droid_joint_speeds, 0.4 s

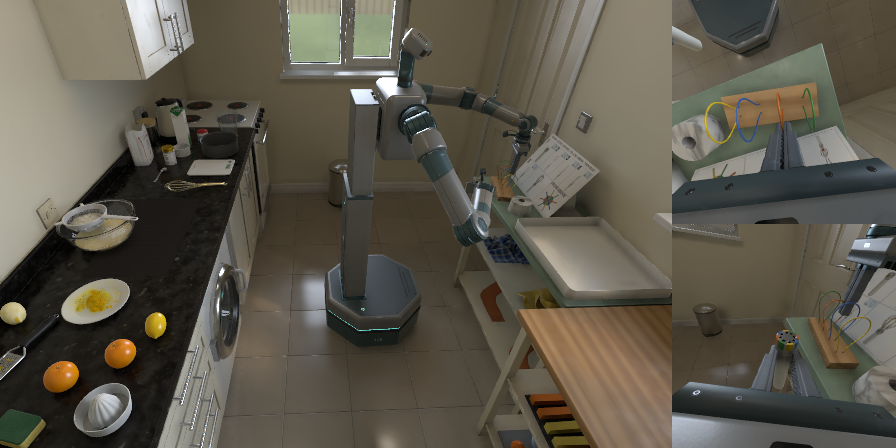R joints 25 51 -59 126 -123 27 -12, 469 -44 15, 32 84 -43, 93 -36 -1, 24. L joints 81 17 -91 74 -97 84 -137, 698 74 33, 0 0 -100, 24 97 0, 2. Torso joints 795. Base. Camera -370 -1618 950, 7 81 -58, 100 -8 2

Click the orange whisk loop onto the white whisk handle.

[0.00, 0.00, 0.00, 0.00, 0.00, 0.00, 0.00, 0.89, 0.09, 0.04, 0.04, 0.11, 0.06, 0.09, 0.06, 1.00, 0.000, 0.000, 0.000, 0.000]
